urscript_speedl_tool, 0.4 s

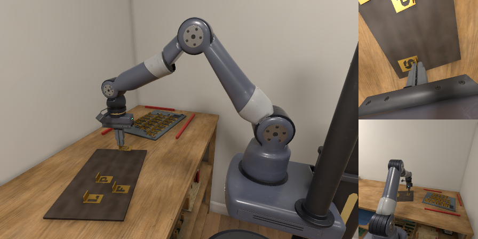R -234 394 695, -1 100 0, -100 -1 9, 2. Base. Camera 468, 0 39 92, 100 -1 0

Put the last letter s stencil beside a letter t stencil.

speedl(in_tool([-0.220, -0.074, -0.001, 0.01, -0.01, 0.17]), a=5)
rq_move(255)
set_base([0.000, 0.000, 0.000])
